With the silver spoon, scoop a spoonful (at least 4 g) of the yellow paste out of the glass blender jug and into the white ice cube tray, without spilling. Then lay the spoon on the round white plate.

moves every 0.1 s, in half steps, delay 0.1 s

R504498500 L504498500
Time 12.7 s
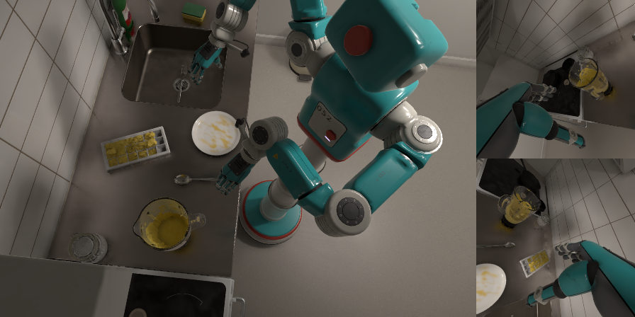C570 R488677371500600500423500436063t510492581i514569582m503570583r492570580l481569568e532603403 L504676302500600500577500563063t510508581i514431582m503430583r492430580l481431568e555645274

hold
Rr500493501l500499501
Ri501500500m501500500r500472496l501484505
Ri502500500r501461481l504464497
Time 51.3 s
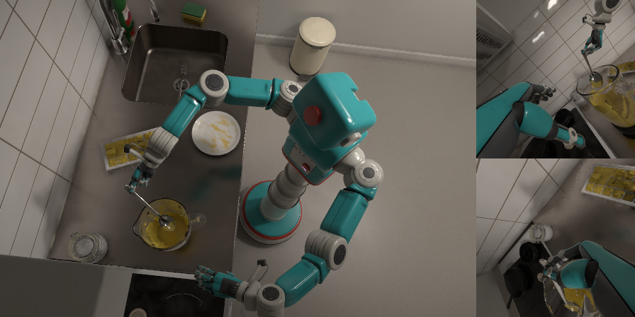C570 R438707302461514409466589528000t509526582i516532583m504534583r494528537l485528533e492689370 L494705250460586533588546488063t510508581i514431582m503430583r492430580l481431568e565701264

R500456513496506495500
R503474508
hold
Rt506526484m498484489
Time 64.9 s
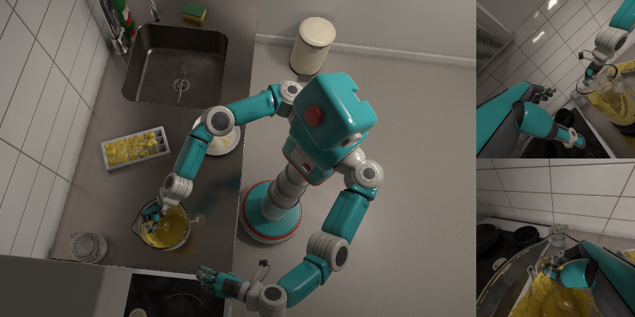C570 R449734278498562422403518517000t511527582i515533583m504533583r494528537l485528533e495696348 L495705250460586533588546488063t510508581i514431582m503430583r492430580l481431568e566702263

Rt500525485i497487494
hold
R507498508
hold
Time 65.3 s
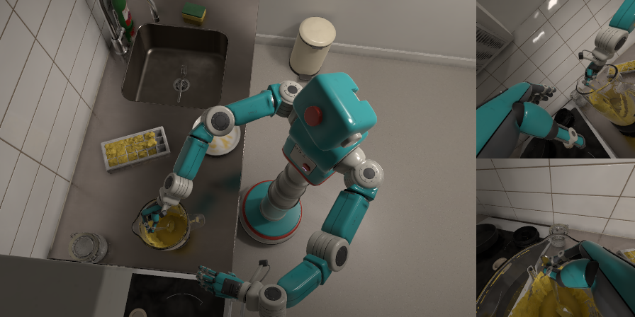C570 R449733278498562422403518517000t511527582i516533583m504533583r494528537l485528533e495696348 L495705250460586533588546488063t510508581i514431582m503430583r492430580l481431568e566702263

R507498508i496489495m498486490
hold
hold
hold
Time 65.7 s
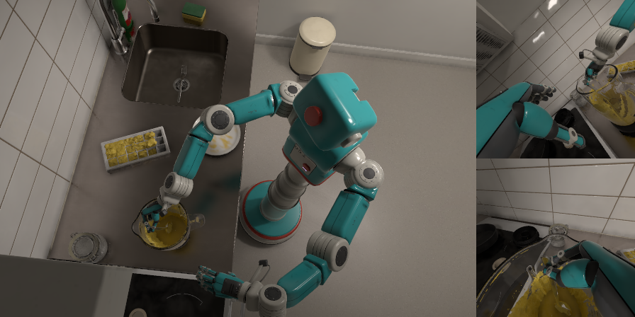C570 R449733279498562422403518517000t511527582i517533583m504533583r494528537l485528533e495695348 L495705250460586533588546488063t510508581i514431582m503430583r492430580l481431568e566702263

hold
hold
hold
hold
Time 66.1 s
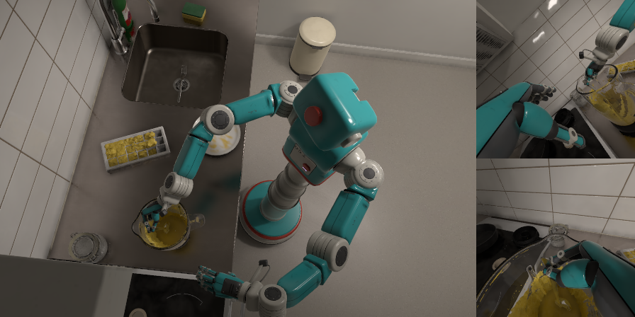C570 R449733279498562422403518517000t510527582i518532583m504533583r494528537l485528533e495695348 L495705250460586533588546488063t510508581i514431582m503430583r492430580l481431568e566702263

hold
hold
R508508505506498498500
R508514505511496496500
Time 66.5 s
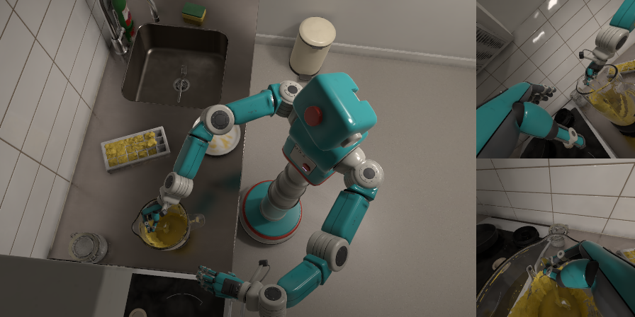C570 R449733279498562422403518517000t510527582i518532583m504533583r494528537l485528533e495695348 L495705250460586533588546488063t510508581i514431582m503430583r492430580l481431568e566702263

R508516504511496496500
R511518500511494494500
R512522498511490494500
R511520496509488497500
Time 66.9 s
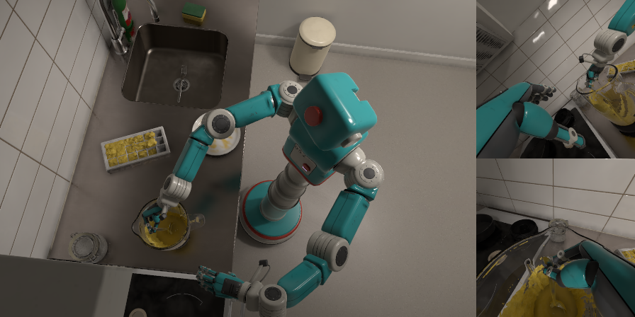C570 R450738278505569428403521514000t510527582i518532583m504533583r494528537l485528533e497699345 L495705250460586533588546488063t510508581i514431582m503430583r492430580l481431568e566702264

R509512501504496494500
R507504508497508492500
R506500511493514494500
R507500506496514495500
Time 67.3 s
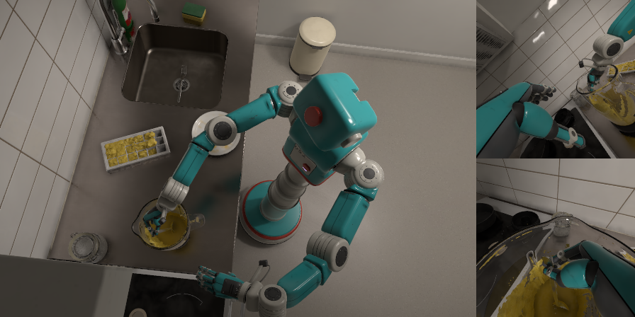C570 R450741277508570429404526515000t510527582i518532583m504533583r494528537l485528533e497701343 L495705250460586533588546488063t510508581i514431582m503430583r492430580l481431568e566702263

R507500502499512496500t502526485i494489494
R509500501499512496500
R507498502497514497500
R506496504497516497500
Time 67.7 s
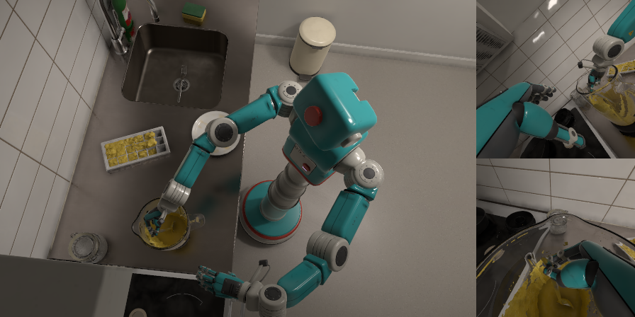C570 R450741277503568427407529523000t510527582i517533583m504534583r494528537l485528533e499701341 L495705250460586533588546488063t510508581i514431582m503430583r492430580l481431568e566702264

R507498506497510499500
hold
hold
hold
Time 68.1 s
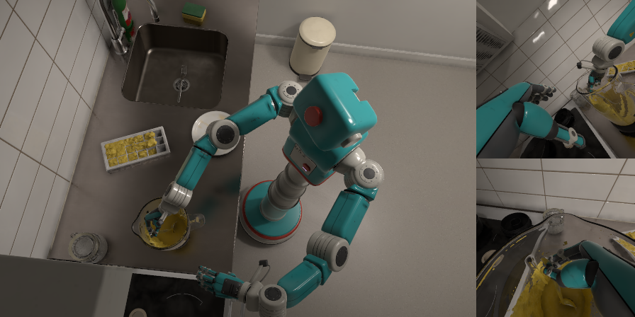C570 R450741276499567426409530528000t510527582i517533583m504534583r494528537l485528533e499701340 L495705250460586533588546488063t510508581i514431582m503430583r492430580l481431568e566702263

hold
R506490504500502500500
R506482504
R506480511492500496500
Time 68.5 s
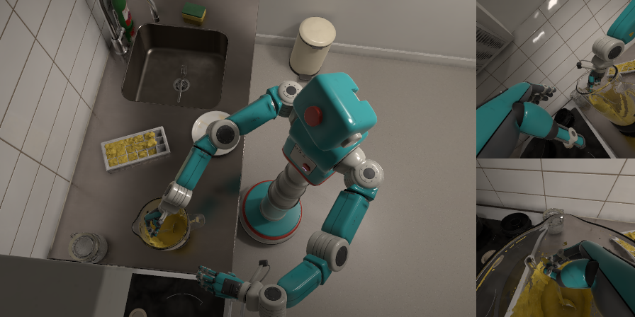C570 R450740276499568426409530529000t510527582i517533583m504534583r494528537l485528533e499701340 L495705250460586533588546488063t510508581i514431582m503430583r492430580l481431568e566702263

R507482519485498495500
R506484521483500495500
R505484519483504495500
R506484515488508496500t504525485i495488494m498484489
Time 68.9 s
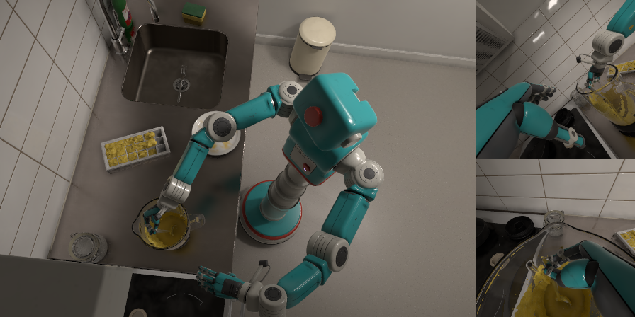C570 R449736278501560420410536526000t509527582i517532583m504534583r494528537l485528533e496697347 L495705250460586533588546488063t510508581i514431582m503430583r492430580l481431568e566702263

R505484513490510497500
R507484512490512497500
R505482513490512497500
R505480513493510498500
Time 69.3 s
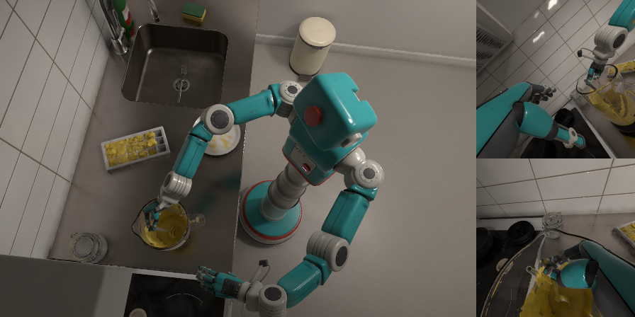C570 R449733280496554416413540530000t509527582i515533583m504534583r494528537l485528533e495695350 L495705250460586533588546488063t510508581i514431582m503430583r492430580l481431568e566702263

R503480514493508498500
R501480515495510498500
R499478515494510496500
R499476513495512493500
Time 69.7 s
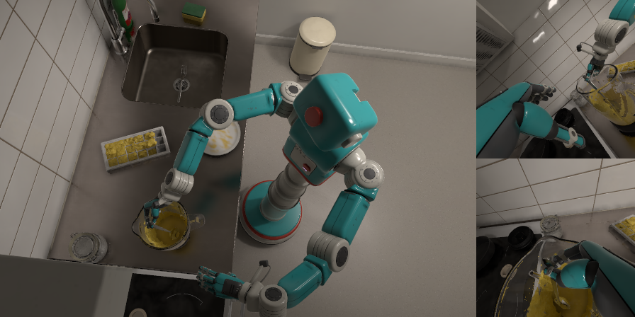C570 R449729281490550414416542534000t510527582i515533583m504534583r494528537l485528533e495692351 L495705250460586533588546488063t510508581i514431582m503430583r492430580l481431568e566702264

R497476516495512491500
R501470525489512493500
R504468535481512494500e495480532
R503470537478514491500e495482534
